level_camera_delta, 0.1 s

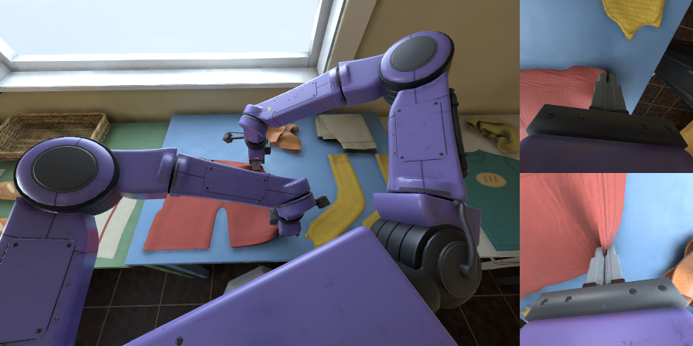R -12 575 401, 0 100 0, -5 0 100, 6. L 72 565 172, 3 100 0, 6 0 -100, 4. Base. Head -24 57. Camera 1432, 0 84 54, 100 0 0

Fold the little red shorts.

R495478500500500500501 L491465500500500496496 B500500500
